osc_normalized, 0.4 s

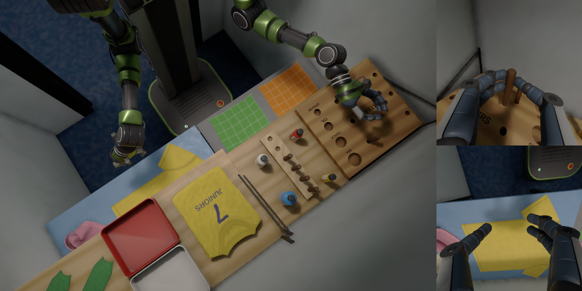R 320 -419 202, 0 0 -100, 0 100 0, 60, tips 0 -39 145, 12 38 146, -12 38 146. L 724 340 484, 89 41 -19, 42 -90 4, 11, tips 0 15 145, 12 -12 146, -12 -13 146. Base. Camera 664 -231 1376, -16 10 -98, 57 82 0

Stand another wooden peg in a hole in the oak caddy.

[0.000, 0.000, 0.000, 0.000, 0.000, 0.000, 0.05, 0.000, 0.000, 0.000, 0.000, 0.000, 0.000, 0.000, 0.000, 0.000, 0.149, 0.443, -0.066, -0.005, -0.002, 0.159, 1.00, 0.000, 0.000, 0.000, 0.000, 0.000, 0.000, 0.000, 0.000, 0.000, 0.000, 0.000, 0.000]
